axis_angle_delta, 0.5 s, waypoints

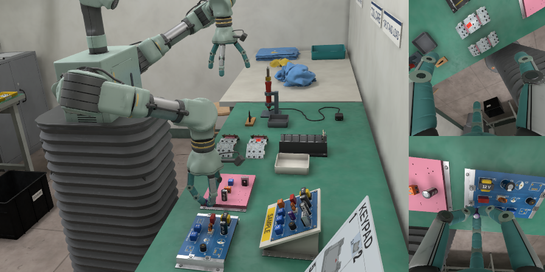R 472 -342 80, 0 0 -100, -41 -91 0, 9, tips 0 -12 146, 10 6 147, -12 7 146. L 417 212 311, 0 0 -100, 0 -100 0, 142, tips 0 82 147, 71 -41 147, -71 -41 147. Base. Camera 753 -1245 637, -27 89 -37, 96 26 -8

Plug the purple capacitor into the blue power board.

right position: 1.3 -8.1 -0.1; rotation: -0.01 -0.01 1.00 59.0; gripper: 0.0; thumb: 0.0 0.2 -0.1; index: -0.4 -0.2 -0.2; middle: 0.2 -0.1 -0.1
left position: 0.0 0.0 0.0
base: 0.0 0.0 0.0
